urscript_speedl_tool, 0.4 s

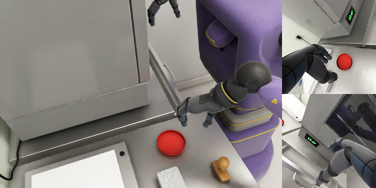R 52 459 792, 0 100 0, -95 0 -30, 83, tips 17 -11 104, 26 92 107, 7 92 107. L 108 547 389, -8 99 -14, 98 5 -20, 41, tips 16 -12 105, 26 -69 106, 7 -69 106. Camera 1551, -6 73 68, 100 8 0

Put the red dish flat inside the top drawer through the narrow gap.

speedl(in_tool([0.000, 0.000, 0.000, 0.00, 0.00, 0.00]), a=5) # right
rq_move(0) # right
set_thumb([0.000, 0.000, 0.000]) # right
set_index([0.000, 0.000, 0.000]) # right
set_middle([0.000, 0.000, 0.000]) # right
speedl(in_tool([0.037, -0.061, 0.034, 0.05, -0.02, 0.32]), a=5) # left
rq_move(126) # left
set_thumb([0.000, 0.000, 0.000]) # left
set_index([0.000, 0.000, 0.000]) # left
set_middle([0.000, 0.000, 0.000]) # left
